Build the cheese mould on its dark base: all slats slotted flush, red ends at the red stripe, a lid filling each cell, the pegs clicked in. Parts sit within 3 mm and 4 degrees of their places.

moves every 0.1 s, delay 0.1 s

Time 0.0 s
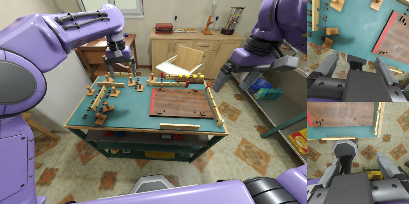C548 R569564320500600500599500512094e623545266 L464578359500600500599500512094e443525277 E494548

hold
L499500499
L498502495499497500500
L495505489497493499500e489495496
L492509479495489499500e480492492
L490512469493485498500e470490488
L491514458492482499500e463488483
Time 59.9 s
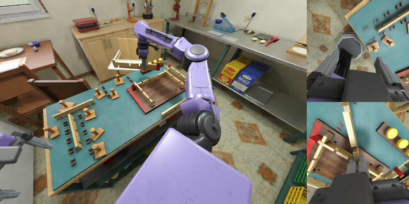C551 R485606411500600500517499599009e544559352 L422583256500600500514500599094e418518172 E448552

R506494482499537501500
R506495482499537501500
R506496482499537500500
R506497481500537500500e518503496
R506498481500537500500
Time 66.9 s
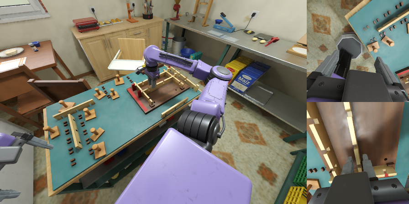C551 R500619380499600500565500424026e575579343 L422584256500600500514500599094e418518173 E448552

R562479520500462499500e521529481
R571488523500458499500e522529478
R574494524500456499500e522524477
R575499524500455499500e521519477
R575502524500455499500e519512479
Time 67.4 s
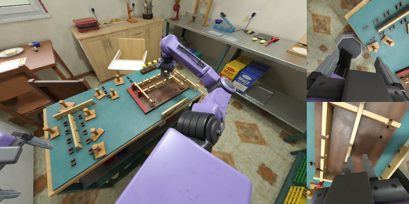C551 R522613387499600500592501462026e581588337 L422584256500600500514500599094e418518172 E448552

R575504524501455499500e517510480
R575505524501455499500e515507482
R574507523501455499500e512505485
R573508522500456499500e510503487
R567508520500460499500e507501491
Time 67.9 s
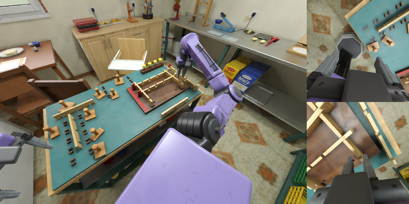C551 R552615398499600500597501526026e588593329 L422583256500600500514500599094e418518172 E448552

R557508518500466499500e505499494
R539506512500476499500
R522504507
hold
R503500501501498499500
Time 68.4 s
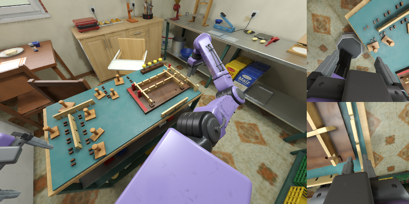C551 R567617402499600499584501554026e589592327 L422583256500600500514500599094e418518172 E448552

hold
hold
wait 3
Re502496499
hold
hold
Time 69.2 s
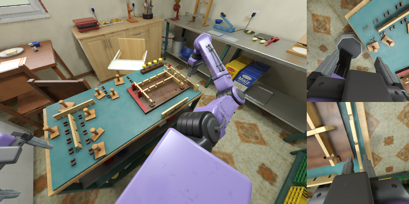C551 R567617403500600500584500555026e590592327 L422583256500600500514500599094e418518172 E448552

hold
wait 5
R501499499
hold
hold
hold
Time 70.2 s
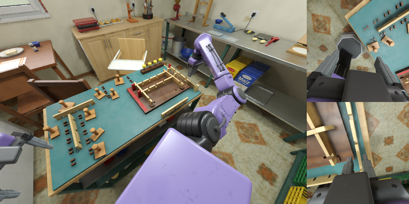C551 R568617402500600500584500555026e590592327 L422583256500600500514500599094e418518172 E448552

hold
R499519500
R499537500
R499545500
R499539500500500500500
R500528500
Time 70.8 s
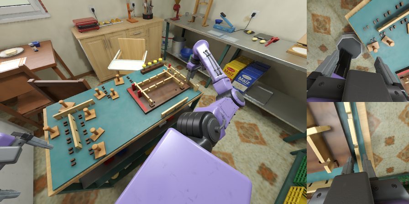C551 R567628402500600500584500555026e590597325 L422583256500600500514500599094e418518172 E448552

R500518500
R500510500
hold
hold
R500500500500500500474
